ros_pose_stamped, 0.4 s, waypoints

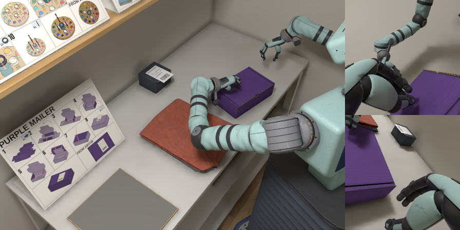R 579 -231 127, -10 10 -99, 69 72 0, 34, tips 13 16 104, 18 62 105, 4 62 105. L 510 13 103, -3 -64 -77, 3 76 -64, 4, tips 13 -31 104, 18 -47 105, 3 -48 105. Base. Camera -343 845 1140, 60 -35 -72, -51 -86 0
right_pose: {position: {x: 0.5793, y: -0.2309, z: 0.1269}, orientation: {x: -0.373, y: -0.925, z: -0.027, w: 0.067}}
right_gripper: {position: 0.0337}
right_thumb: {thumb_x: 0.0126, thumb_y: 0.0162, thumb_z: 0.1045}
right_index: {index_x: 0.0180, index_y: 0.0625, index_z: 0.1053}
right_middle: {middle_x: 0.0036, middle_y: 0.0625, middle_z: 0.1052}
left_pose: {position: {x: 0.5103, y: 0.0127, z: 0.1030}, orientation: {x: -0.021, y: -0.939, z: 0.342, w: 0.009}}
left_gripper: {position: 0.0036}
left_thumb: {thumb_x: 0.0129, thumb_y: -0.0312, thumb_z: 0.1044}
left_index: {index_x: 0.0181, index_y: -0.0472, index_z: 0.1053}
left_middle: {middle_x: 0.0033, middle_y: -0.0476, middle_z: 0.1050}
base: {forward: 0.0000, left: 0.0000, turn_left: 0.000}

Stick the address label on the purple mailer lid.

right_pose: {position: {x: 0.5744, y: -0.2304, z: 0.1298}, orientation: {x: -0.373, y: -0.925, z: -0.027, w: 0.065}}
right_thumb: {thumb_x: 0.0127, thumb_y: 0.0158, thumb_z: 0.1047}
right_index: {index_x: 0.0183, index_y: 0.0622, index_z: 0.1053}
right_middle: {middle_x: 0.0036, middle_y: 0.0631, middle_z: 0.1052}
left_pose: {position: {x: 0.5050, y: 0.0132, z: 0.1057}, orientation: {x: -0.022, y: -0.939, z: 0.343, w: 0.006}}
left_gripper: {position: 0.0035}
left_thumb: {thumb_x: 0.0127, thumb_y: -0.0303, thumb_z: 0.1042}
left_index: {index_x: 0.0179, index_y: -0.0470, index_z: 0.1052}
left_middle: {middle_x: 0.0033, middle_y: -0.0478, middle_z: 0.1051}
base: {forward: -0.0002, left: -0.0001, turn_left: -0.001}
